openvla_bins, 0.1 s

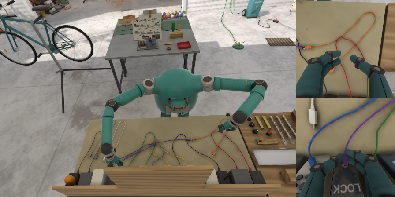R -217 493 1110, 16 79 59, 99 -14 -8, 6, tips 0 -13 145, 12 8 146, -12 11 146. L 548 227 1135, 5 49 87, 100 -2 -5, 22, tips 0 20 145, 12 -19 146, -12 -19 146. Base. Camera 2038, -10 -67 -74

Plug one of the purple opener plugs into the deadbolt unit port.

128 129 126 128 128 128 0 128 128 128 128 128 128 128 128 128 128 128 128 128 128 128 45 128 128 128 128 128 128 128 128 128 128 128 128
